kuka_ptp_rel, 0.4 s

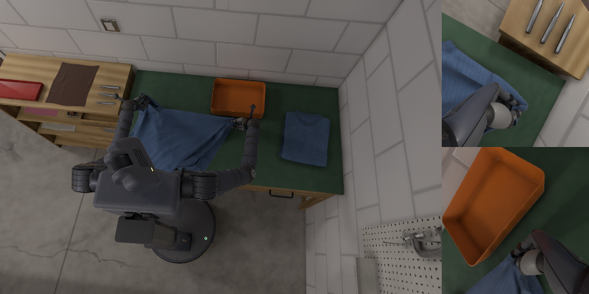R joints 22 34 -14 61 68 -59 70, 595 -330 880, 25 87 -42, 37 -49 -79, 0, tips 10 50 121, 22 47 124, 2 53 128, -13 47 122, -27 49 110. L joints 26 7 -8 72 10 -59 155, 701 223 928, 89 -34 -30, 17 -36 92, 0, tips 17 -46 123, 22 -56 127, 4 -46 125, -13 -47 121, -27 -49 110. Torso joints 851. Base. Camera -160 -303 2361, 36 2 -93, 6 -100 0

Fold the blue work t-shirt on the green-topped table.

R: PTP_REL {A1 -6.79, A2 1.23, A3 2.69, A4 7.10, A5 1.72, A6 7.77, A7 -10.68}
R: GRIP(0.3)
L: PTP_REL {A1 -4.54, A2 0.61, A3 0.84, A4 10.48, A5 -0.49, A6 -5.89, A7 0.88}
